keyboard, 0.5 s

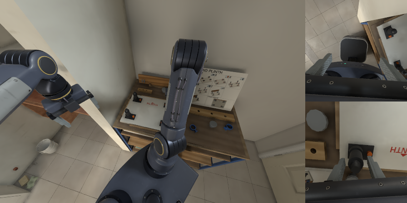R 145 628 491, 1 100 0, -100 1 7, 50. L -285 361 213, 0 100 0, 69 0 73, 110. Base. Head -46 52. Camera 727, 0 79 61, 100 0 0

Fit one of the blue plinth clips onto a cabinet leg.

R> d27 r46 s26 z10 L> s1
